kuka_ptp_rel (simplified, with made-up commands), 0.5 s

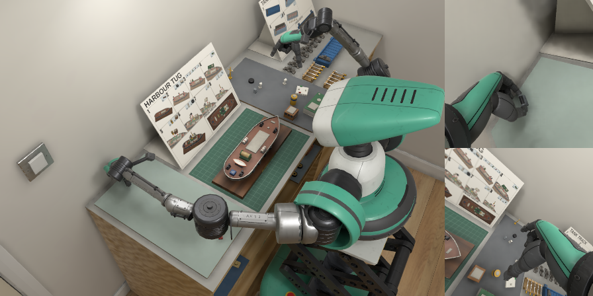R joints 62 71 -8 118 76 -102 30, 468 -346 256, 1 1 -100, 100 -1 1, 72, tips 15 -12 123, 15 106 124, 6 44 74, -9 40 66, -21 39 60. L joints 100 35 -92 39 108 -53 -28, 743 306 30, -1 -1 -100, -90 44 0, 16, tips 15 -24 124, 15 -66 126, 6 -43 74, -10 -40 66, -22 -39 59. Torso joints 172. Base. Camera 26 771 1155, 35 -53 -77, -84 -55 0

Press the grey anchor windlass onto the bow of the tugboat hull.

R: PTP_REL {A1 0.15, A2 -0.09, A3 -0.14, A4 -0.03, A5 -0.07, A6 -0.06, A7 0.01}
R: GRIP(71.7)
L: PTP_REL {A1 -0.23, A2 0.01, A3 0.07, A4 0.00, A5 -0.01, A6 0.17, A7 -0.08}
L: GRIP(0.0)
L: SET_thumb({thumb_x 1.9, thumb_y -22.4, thumb_z -6.9})
L: SET_index({index_x 4.2, index_y 21.4, index_z -8.6})
L: SET_middle({middle_x 0.1, middle_y 0.3, middle_z -2.8})
L: SET_ring({ring_x 0.1, ring_y 0.1, ring_z -2.5})
L: SET_little({little_x 0.8, little_y 0.0, little_z -3.0})
